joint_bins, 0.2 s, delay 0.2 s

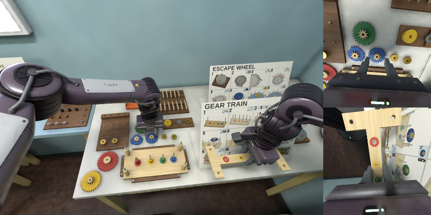R joints 121 86 -130 132 -83 -4 -135, 319 -334 143, -1 0 -100, 100 0 -1, 29. L joints 93 3 -121 73 -61 11 -18, 510 2 51, 0 0 -100, 0 -100 0, 44. Torso joints 819. Base. Head -6 49. Camera 133 -11 668, 65 -7 -75, -10 -99 0

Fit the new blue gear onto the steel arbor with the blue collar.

128 128 128 128 128 128 128 44 125 127 127 125 130 127 127 102 128 128 128 128 128 128
